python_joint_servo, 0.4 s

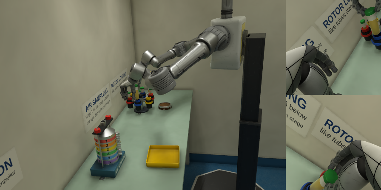R joints 62 26 -73 95 30 -73 74, 679 35 1063, -1 0 -100, 98 21 -1, 26, tips 15 29 134, 26 72 135, 7 72 135, -11 46 60. L joints 32 64 -52 120 34 -58 51, 600 278 1051, 0 -1 -100, -96 28 0, 49, tips 13 -18 134, 25 -83 135, 7 -84 136, -11 -43 71. Torso joints 925. Base. Camera -153 1537 1589, 43 -84 -33, -90 -44 -8
right.servo_j([1.078, 0.456, -1.279, 1.666, 0.532, -1.282, 1.291])
right.gripper.move(0.026)
right.move_thumb(0.015, 0.029, 0.134)
right.move_index(0.026, 0.072, 0.135)
right.move_middle(0.007, 0.072, 0.135)
right.move_ring(-0.011, 0.046, 0.060)
left.servo_j([0.554, 1.115, -0.909, 2.095, 0.601, -1.005, 0.895])
left.gripper.move(0.049)
left.move_thumb(0.013, -0.018, 0.134)
left.move_index(0.025, -0.083, 0.135)
left.move_middle(0.007, -0.084, 0.136)
left.move_ring(-0.011, -0.043, 0.071)
torso.move(0.925)
base.move(0.000, 0.000, 0.000)

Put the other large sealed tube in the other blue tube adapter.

right.servo_j([1.051, 0.444, -1.292, 1.639, 0.501, -1.255, 1.292])
right.gripper.move(0.012)
right.move_thumb(0.016, 0.046, 0.129)
right.move_index(0.024, 0.062, 0.132)
right.move_middle(0.006, 0.064, 0.132)
right.move_ring(-0.011, 0.045, 0.061)
left.move_index(0.025, -0.084, 0.136)
